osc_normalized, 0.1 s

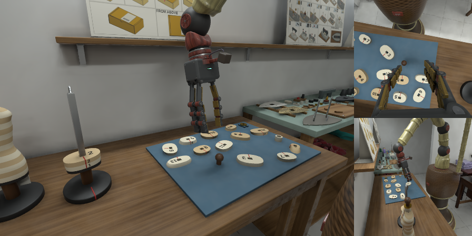R 493 106 160, -27 -2 -96, -10 100 1, 69. Camera 148 473 355, 76 -55 -34, -58 -81 1

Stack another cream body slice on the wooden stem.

[-0.062, -0.140, -0.087, 0.000, -0.002, 0.189, -0.04]
